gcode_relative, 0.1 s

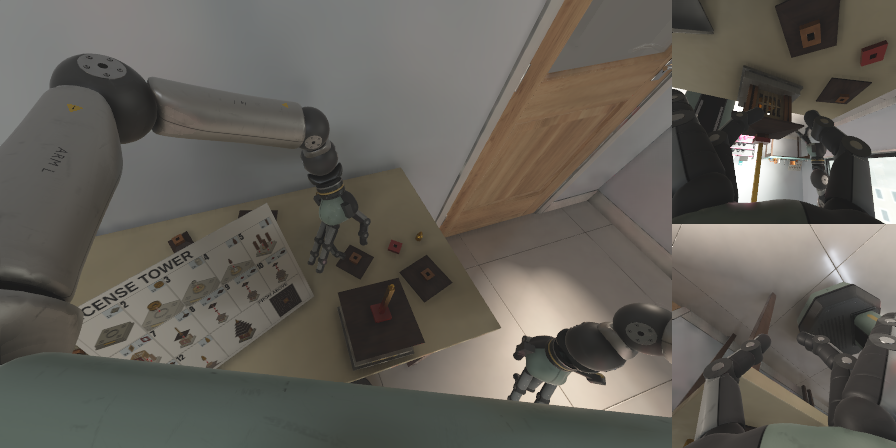R 263 -420 5, 0 1 -100, -96 28 0, 30, tips 0 -25 145, 23 101 131, 0 23 146, -23 100 131. L 469 -2 154, -39 -35 -85, 65 -76 1, 47, tips 0 33 145, 23 -103 129, 0 -31 146, -23 -103 129. Base. Camera 127 5 740, 57 5 -82, 9 -100 0

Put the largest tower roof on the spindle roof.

T1 G91 G1 X0.0 Y0.0 Z0.0 A0.0 B0.0 C0.0 S29.2
T2 G91 G1 X22.2 Y11.6 Z-7.7 A0.0 B0.2 C3.7 S47.1
